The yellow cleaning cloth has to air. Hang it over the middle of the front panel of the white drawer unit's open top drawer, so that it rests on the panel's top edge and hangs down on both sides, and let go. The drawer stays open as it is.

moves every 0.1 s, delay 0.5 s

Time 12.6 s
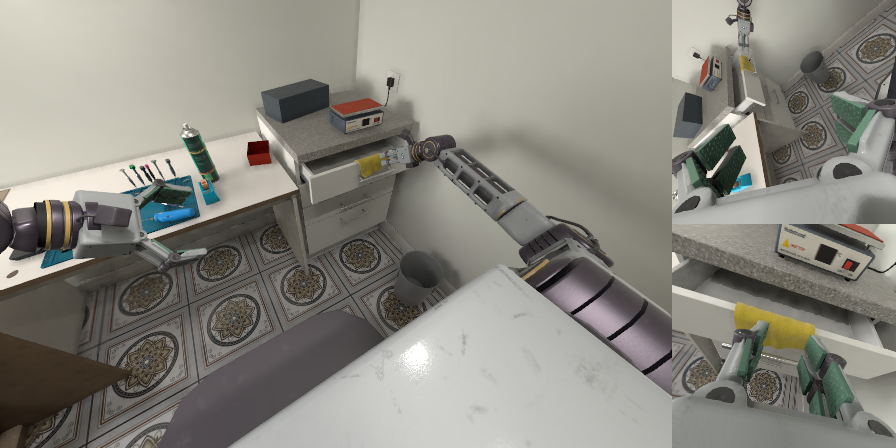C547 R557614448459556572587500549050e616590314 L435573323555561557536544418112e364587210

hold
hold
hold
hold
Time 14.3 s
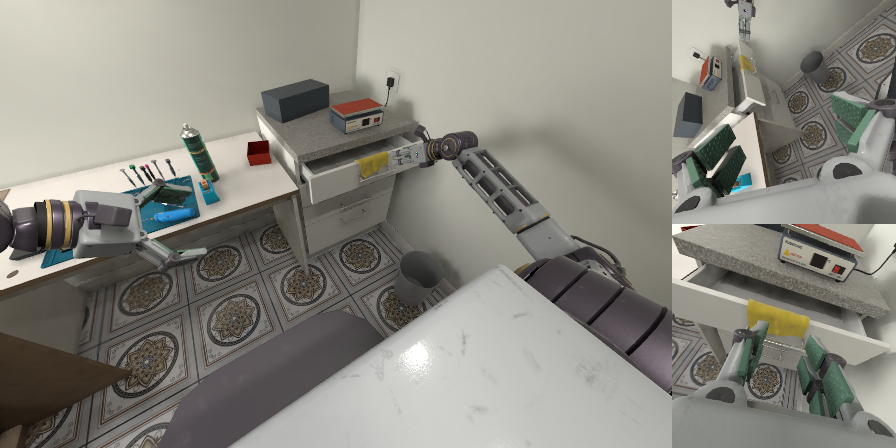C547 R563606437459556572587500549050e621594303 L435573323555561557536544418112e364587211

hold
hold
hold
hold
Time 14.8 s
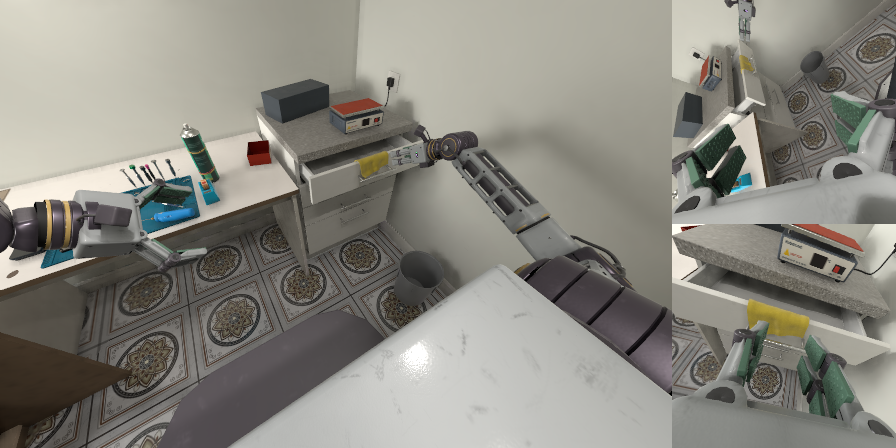C547 R563606437459556572587500549050e621594303 L435574323555561557536544418112e364587211

done
